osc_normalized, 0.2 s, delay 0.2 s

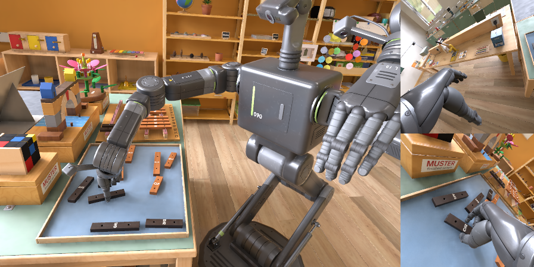R 576 -232 22, -1 0 -100, -26 -97 0, 17, tips 15 24 125, 15 70 126, 6 44 74, -10 40 66, -21 39 59. L 416 343 402, 0 0 -100, -100 0 0, 96, tips 15 12 123, 21 -106 124, 4 -106 125, -13 -107 122, -28 -104 102. Base. Camera 804 450 586, -60 -67 -44, -76 65 7

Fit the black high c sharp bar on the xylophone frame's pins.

[0.000, 0.000, 0.000, 0.000, 0.000, 0.000, 0.85, 0.000, 0.000, 0.000, 0.000, -0.006, 0.000, 0.000, 0.000, 0.000, 0.000, 0.000, 0.000, 0.000, 0.000, 0.000, 0.000, 0.000, 0.000, 0.000, 0.000, 0.000, -1.00, 0.000, 0.000, 0.000, 0.000, 0.000, 0.000, 0.000, 0.000, 0.000, 0.000, 0.000, 0.000, 0.000, 0.000, 0.000, 0.000, 0.000, 0.000]
